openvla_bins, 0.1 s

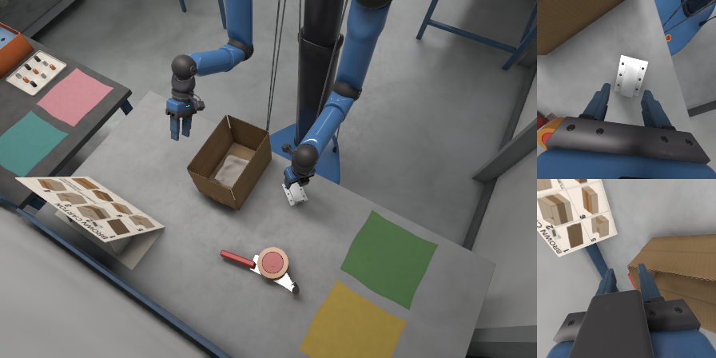R -298 -151 1145, -18 85 49, 50 -35 79, 41. L 99 11 1234, -6 35 93, 92 -33 19, 56. Base. Camera 1239, -5 -43 -90

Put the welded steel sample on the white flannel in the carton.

115 124 132 127 126 128 112 129 130 136 133 131 129 151 128 128 128
